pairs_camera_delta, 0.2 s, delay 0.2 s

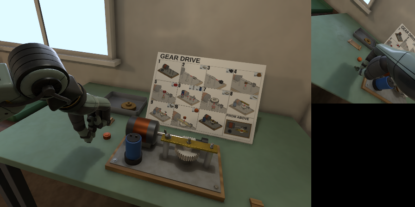R -188 91 488, -6 87 48, 24 -45 86, 0, tips 20 46 149, 22 65 151, 8 53 82, -13 49 73. Camera 410, 7 -88 -47

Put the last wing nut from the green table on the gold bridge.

position x=+56 y=-51 z=-34 rotation rx=-0.2 ry=-0.2 rz=+0.3 grip=+1 thumb thumb_x=+0 thumb_y=+7 thumb_z=-2 index index_x=+1 index_y=-7 index_z=-3 middle middle_x=+0 middle_y=+1 middle_z=-3 ring ring_x=+0 ring_y=+2 ring_z=-4
